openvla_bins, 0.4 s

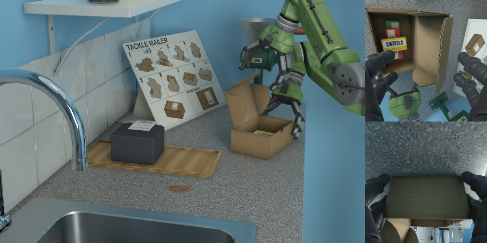R 286 22 1604, -34 92 -17, 82 21 -53, 100, tips 19 -58 147, 18 58 147, -18 62 146, -18 -62 146. L 218 -131 1480, -36 80 48, -75 -55 36, 89, tips 18 53 146, 18 -52 147, -18 -53 147, -18 53 147. Base. Camera 532, 1 -95 -30

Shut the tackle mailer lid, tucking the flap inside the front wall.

128 128 128 128 128 128 202 128 128 128 128 128 128 128 128 128 128 128 128 108 157 150 108 137 99 182 128 128 128 128 128 128 128 128 128 128 128 128 128 128 128
